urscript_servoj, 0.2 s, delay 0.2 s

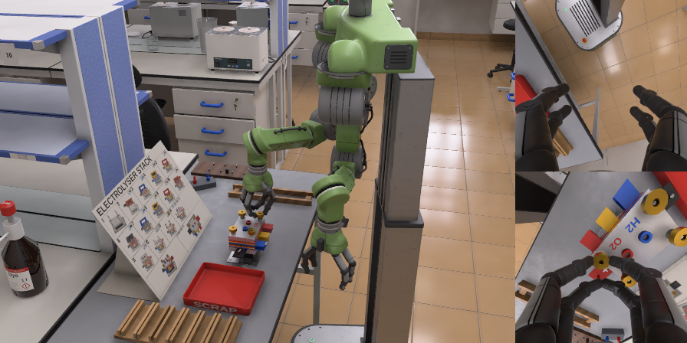R joints -45 -43 86 60 44 -131 62, 326 21 124, 4 -6 -100, 87 49 0, 19, tips 19 -17 147, 18 18 146, -18 7 143, -18 -5 143. L joints 78 -65 55 119 54 -140 -58, 113 348 131, 0 0 -100, -83 56 0, 93, tips 18 54 147, 18 -54 147, -18 -55 146, -18 55 147. Torso joints 824. Base. Camera 180 1517 1076, 8 -88 -48, -100 -8 -4
servoj([-0.7805, -0.7453, 1.5059, 1.0393, 0.7623, -2.2921, 1.0875]) # right
rq_move(218) # right
set_thumb([0.019, -0.017, 0.147]) # right
set_index([0.018, 0.018, 0.146]) # right
set_middle([-0.018, 0.007, 0.143]) # right
set_ring([-0.018, -0.005, 0.143]) # right
servoj([1.3565, -1.1339, 0.9530, 2.0829, 0.9436, -2.4463, -1.0042]) # left
rq_move(68) # left
set_thumb([0.018, 0.054, 0.147]) # left
set_index([0.018, -0.054, 0.147]) # left
set_middle([-0.018, -0.055, 0.146]) # left
set_ring([-0.018, 0.055, 0.147]) # left
set_torso([0.824])
set_base([0.000, 0.000, 0.0000])

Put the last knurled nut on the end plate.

servoj([-0.7821, -0.7455, 1.5143, 1.0227, 0.8484, -2.3596, 2.0576]) # right
rq_move(248) # right
set_thumb([0.019, -0.004, 0.142]) # right
set_index([0.015, -0.002, 0.138]) # right
set_middle([-0.018, -0.001, 0.139]) # right
set_ring([-0.018, 0.004, 0.139]) # right
servoj([1.3543, -1.1329, 0.9514, 2.0823, 0.9420, -2.4446, -1.0034]) # left
rq_move(67) # left
set_index([0.018, -0.055, 0.147]) # left
set_ring([-0.018, 0.055, 0.146]) # left
set_base([0.000, 0.000, 0.0001])
